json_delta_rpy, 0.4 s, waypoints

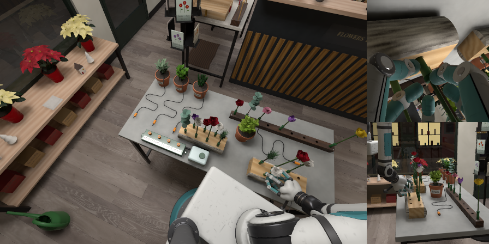R 373 -69 112, 37 66 -66, 36 55 75, 42, tips 0 -29 147, 15 -3 143, 17 24 147, -17 24 147, -14 -3 142. Base. Camera -4 222 993, 39 27 -88, 56 -83 0

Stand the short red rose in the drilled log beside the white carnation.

{"arm": {"position": {"x": 9.3, "y": -113.0, "z": 101.3}, "rotation": {"roll": -4.7, "pitch": 2.8, "yaw": -26.0}, "grip": 0.25, "thumb": {"thumb_x": 0.0, "thumb_y": 0.7, "thumb_z": 0.0}, "index": {"index_x": 11.7, "index_y": -5.2, "index_z": 3.3}, "middle": {"middle_x": -0.4, "middle_y": -0.3, "middle_z": 0.0}, "ring": {"ring_x": 0.4, "ring_y": -0.3, "ring_z": 0.0}, "little": {"little_x": -12.3, "little_y": -5.0, "little_z": 4.1}}}
